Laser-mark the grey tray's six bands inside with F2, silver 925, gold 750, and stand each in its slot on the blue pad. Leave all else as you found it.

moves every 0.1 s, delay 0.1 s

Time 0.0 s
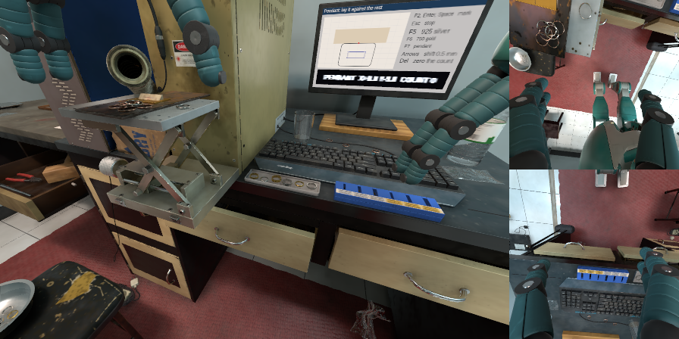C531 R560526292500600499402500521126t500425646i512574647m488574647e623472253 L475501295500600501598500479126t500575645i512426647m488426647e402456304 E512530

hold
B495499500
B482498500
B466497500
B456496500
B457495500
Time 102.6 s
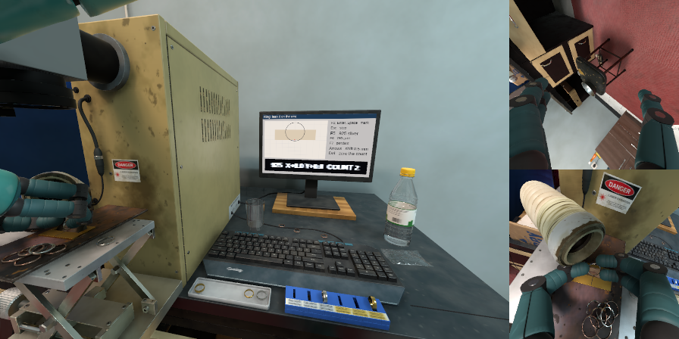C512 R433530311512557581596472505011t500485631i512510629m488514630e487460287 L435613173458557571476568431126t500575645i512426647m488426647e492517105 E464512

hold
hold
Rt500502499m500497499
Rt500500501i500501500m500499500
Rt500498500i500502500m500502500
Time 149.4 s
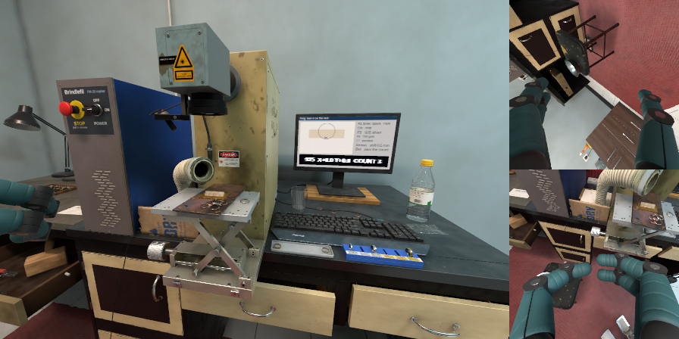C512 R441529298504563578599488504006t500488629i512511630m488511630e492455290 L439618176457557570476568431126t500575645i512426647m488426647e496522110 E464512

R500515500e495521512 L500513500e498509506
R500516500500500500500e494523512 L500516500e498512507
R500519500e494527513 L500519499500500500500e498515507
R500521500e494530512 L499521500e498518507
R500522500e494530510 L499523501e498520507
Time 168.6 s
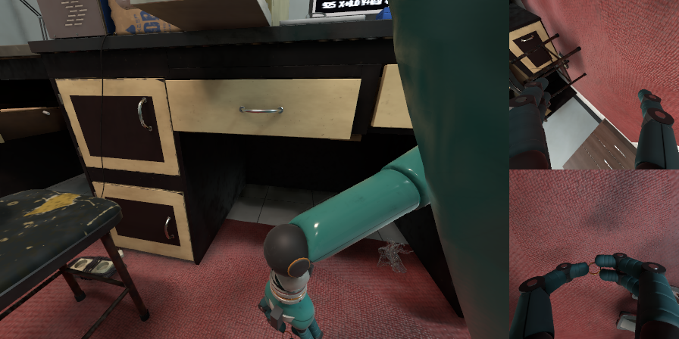C522 R516606307508600504579496438010t500485629i512509629m488514631e577516322 L432595182460557572474568432126t500575645i512426647m488426647e478491132 E466523

R499477501e499475499 L500477501e502480495
R499474500500500501500e500473500 L500475501e503477494
R500475500e500473500 L500475501e503477494
R500477501e499475499 L500478500e502479494
R500479500e499477498 L500480500e501481495
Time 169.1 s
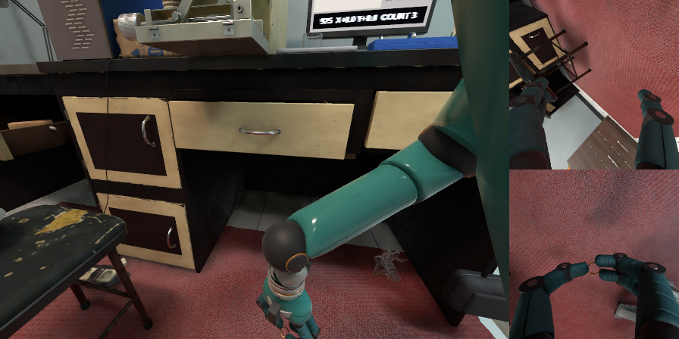C523 R515611306507600504578497438010t500484630i512509629m488514631e576519320 L430599182460556573473568432126t500575645i512426647m488426647e477496128 E466523

R500481500e499478497 L500480500e501482496
R500480500e499478497 L500479500e502481496
R500481500e499478497 L500481500e501483496
R500481500e498478498 L500481500e501482496
R500480500e499478498 L500480500e501481496
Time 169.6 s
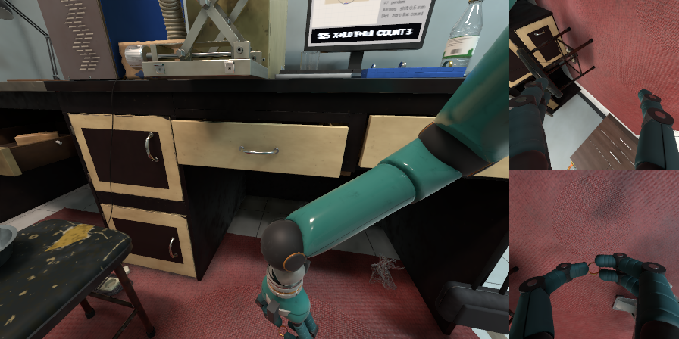C523 R515614309507600504579497439010t500484630i512509629m488514631e575521322 L431603184459556572473568432126t500575645i512426647m488426647e480501127 E466523

R500480500e499478498 L500480500e501481496
R501480499e499478499 L500480500e501482496
R500480500e499479499 L500480500e501482496
R500480501e499479499 L500481500e501482497
R500481500e499480498 L500481500e501483497
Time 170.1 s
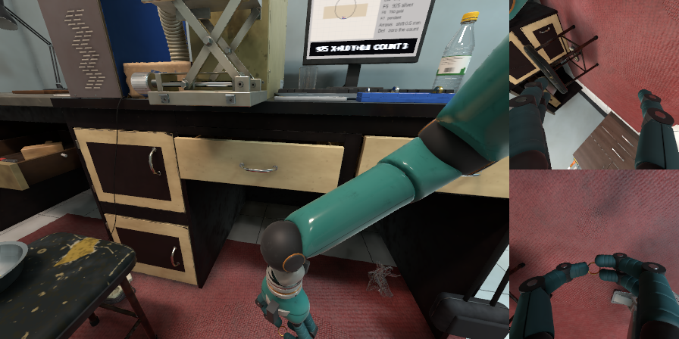C523 R515612308507600504579497438010t500484630i512509629m488514631e575518320 L431601183460556572473568432126t500575645i512426647m488426647e480499125 E466523

R500481500e499480498 L500481500e501482497
R500480500e499479499 L500480501e501481497
R500480500e499479500 L500480501e501481497
R500481500e499480500 L500480500e501482497
R499480500e499480500 L500480500e501482497
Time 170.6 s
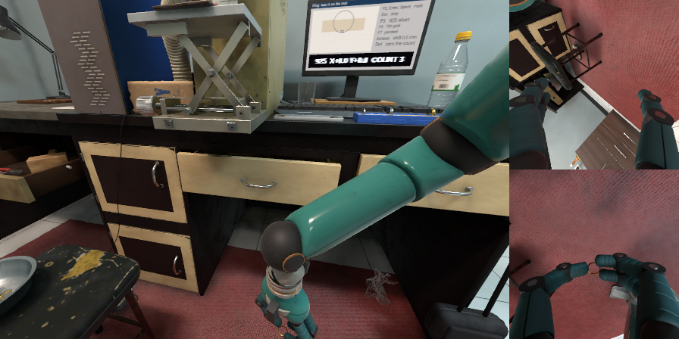C523 R516614308507600504579497439010t500484630i512509629m488514631e576519320 L432602183459556572473568432126t500575645i512426647m488426647e482502123 E466523

R500481500e499480499 L500481500e501482497
R500480500e499479500 L499480500e501481497
R500479500e499479500 L499479500e501481497
R499480500e499480499 L500481500e500482497
R500480500e499479499 L500480500e500481497
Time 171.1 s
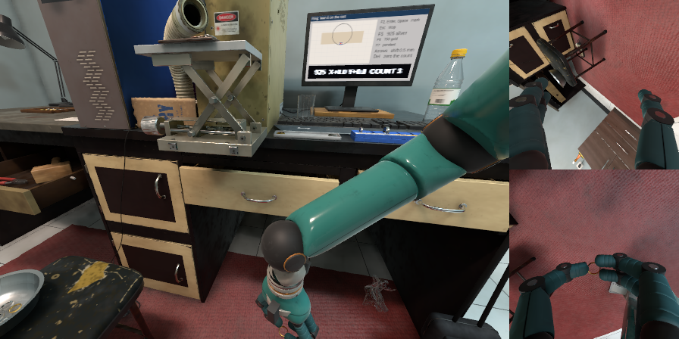C523 R514611307507600504579497439010t500484630i512509629m488514631e573516319 L430600182459556572474568432126t500575645i512426647m488426647e481500120 E466523

R500478501e499477500 L500478500e501480497
R500478501e499477500 L500478501e501480497
R500479500e499478499 L500479501e501481497
R500479500e499478499 L500480500e501482497
R500479501501500500500e499477499 L500480500e501482497
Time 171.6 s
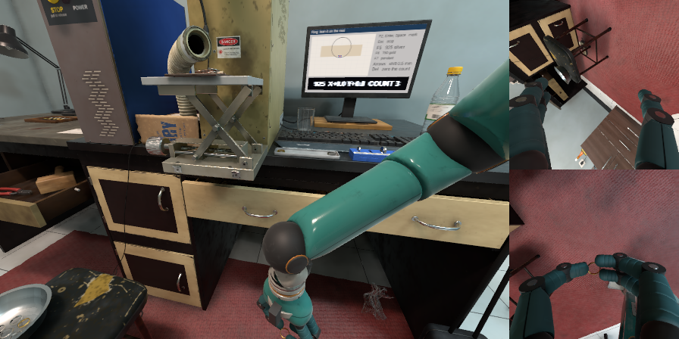C523 R516616308507600504578497438010t500484630i512509629m488514631e576520318 L431604184460556573473568432126t500575645i512426647m488426647e482505119 E466523

R500479501e499477499 L499479501e501482496
R499480501e499477498 L499480501e501483496
R499480500e498477497 L500480500e501483496
R500480500e498476497 L500480500e501482496
R500478501e499474497 L500479500501500500500e501482495
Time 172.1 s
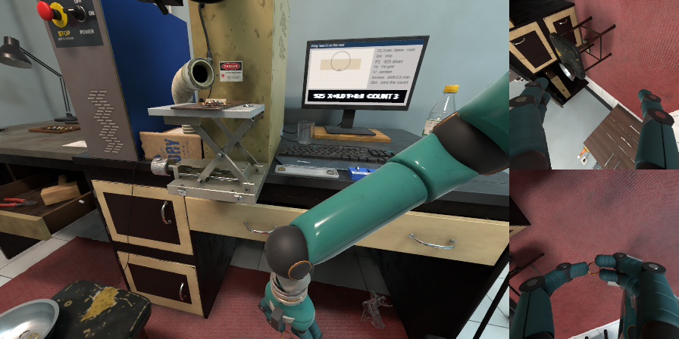C523 R518613304507600505579497438010t500484630i512509629m488514631e577515313 L434602179460556572473568432126t500575645i512426647m488426647e486503113 E466523

R500479500e499475496 L500480501e501483494
R500481499e498476495 L501481499500500500500e501483493
R501483499e498477493 L501483499e501485493
R501486499e497478491 L500486499e502488493
R501490498499500500500e496483491 L501489498e501491494
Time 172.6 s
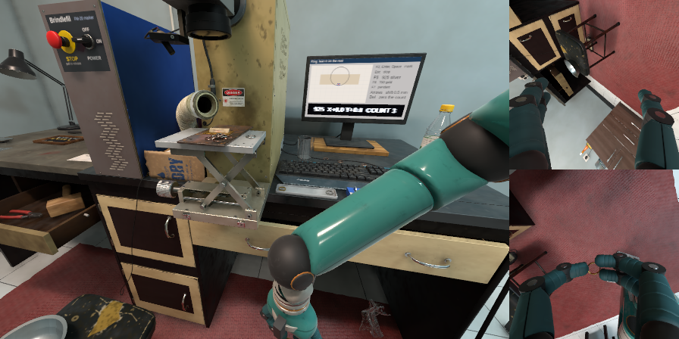C523 R517616307507600505580497440010t500484630i512509629m488514631e575517315 L435605181458555572474569432126t500575645i512426647m488426647e489509112 E466523

R502494498e498489494 L502493497499500499500e501493494
R502498497e499495498 L502496498e501495496
R502500497499500499500 L501498499499500500500
R500499500
hold
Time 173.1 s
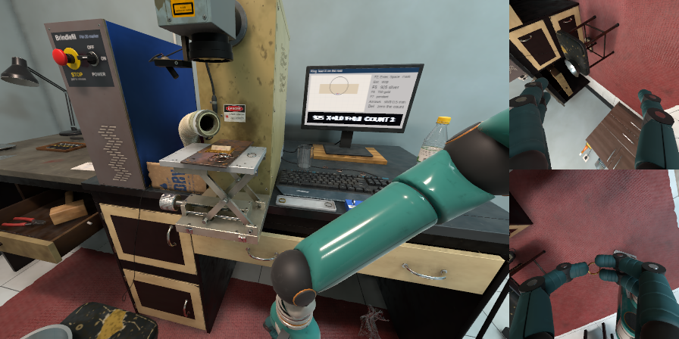C523 R519622302508600504579496439010t500484630i512509629m488514631e575520308 L436610177459557572474568431126t500575645i512426647m488426647e489514107 E466523

hold
hold
R493493497498498501500
R484486493496495501500
R474477488493491501500
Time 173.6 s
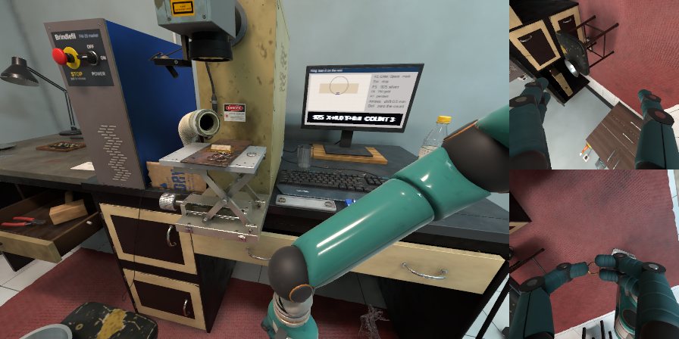C523 R516620300508600501580495440010t500484630i512509629m488514631e573519307 L433610177460557572473568431126t500575645i512426647m488426647e485513106 E466523

R466471483490488501500
R462467481489487501500
R462466481490487501500
R461464485494487500500
R461462489498488499500
